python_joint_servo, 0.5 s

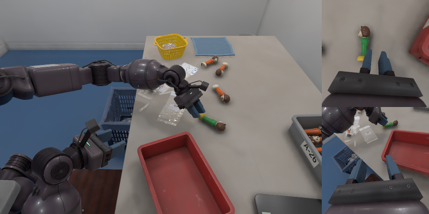R joints 91 25 -25 128 -152 83 21, 699 72 166, 60 68 -41, 75 -66 0, 52. L joints 101 63 -31 72 -103 60 -26, 978 283 72, 56 -42 -72, -69 -71 -12, 20. Torso joints 9. Camera 856 -270 655, -3 71 -71, 100 3 -2
right.servo_j([1.582, 0.437, -0.430, 2.227, -2.652, 1.446, 0.361])
right.gripper.move(0.052)
left.servo_j([1.759, 1.104, -0.539, 1.257, -1.789, 1.055, -0.446])
left.gripper.move(0.020)
torso.move(0.009)

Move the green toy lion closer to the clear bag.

left.servo_j([1.796, 1.059, -0.516, 1.079, -1.744, 1.045, -0.439])
left.gripper.move(0.056)
